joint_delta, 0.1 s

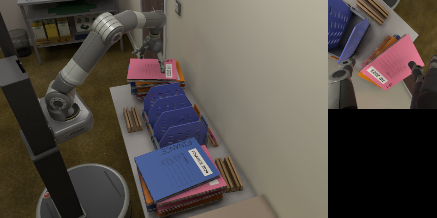R joints 31 36 53 90 -46 80 -100, 624 100 307, -3 13 -99, -23 97 13, 150, tips 0 -88 177, 30 125 157, 0 86 179, -30 125 157. Torso joints 732. Base. Camera -128 -1052 1181, 44 60 -67, 81 -58 1

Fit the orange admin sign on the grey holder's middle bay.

R514519474488496475512491t500502500i500499501m500494501r500499500 B500500500
